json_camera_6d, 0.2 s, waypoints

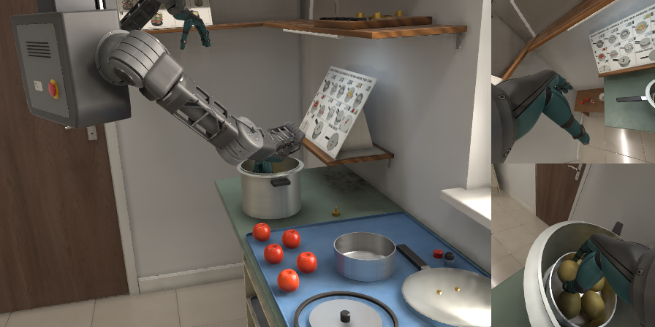R 54 75 1686, -13 97 20, -50 -24 83, 30, tips 15 16 124, 15 76 125, 7 45 63, -11 43 55. L -186 -440 1810, 6 95 31, -74 25 -63, 96, tips 15 12 123, 21 -106 124, 4 -106 125, -13 -107 122. Base. Camera 687, -6 -95 -31
{"right": {"position": [0.054, 0.075, 1.686], "rotation": [-0.855, -0.010, -0.519, -0.503, -0.236, 0.832], "gripper": 0.030, "thumb": [0.015, 0.016, 0.124], "index": [0.015, 0.076, 0.125], "middle": [0.007, 0.045, 0.063], "ring": [-0.011, 0.043, 0.055]}, "left": {"position": [-0.186, -0.440, 1.810], "rotation": [0.673, 0.190, -0.715, -0.737, 0.246, -0.629], "gripper": 0.096, "thumb": [0.015, 0.012, 0.123], "index": [0.021, -0.106, 0.124], "middle": [0.004, -0.106, 0.125], "ring": [-0.013, -0.107, 0.122]}, "base": [0.000, 0.000, 0.000]}

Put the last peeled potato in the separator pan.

{"right": {"position": [0.051, 0.098, 1.690], "rotation": [-0.854, -0.009, -0.519, -0.503, -0.235, 0.832], "gripper": 0.014, "thumb": [0.016, 0.028, 0.122], "index": [0.017, 0.064, 0.123], "middle": [0.007, 0.045, 0.063], "ring": [-0.011, 0.043, 0.055]}, "left": {"position": [-0.186, -0.440, 1.810], "rotation": [0.673, 0.190, -0.715, -0.737, 0.246, -0.629], "gripper": 0.096, "thumb": [0.015, 0.012, 0.123], "index": [0.021, -0.106, 0.124], "middle": [0.004, -0.106, 0.125], "ring": [-0.013, -0.107, 0.122]}, "base": [0.000, 0.000, 0.000]}
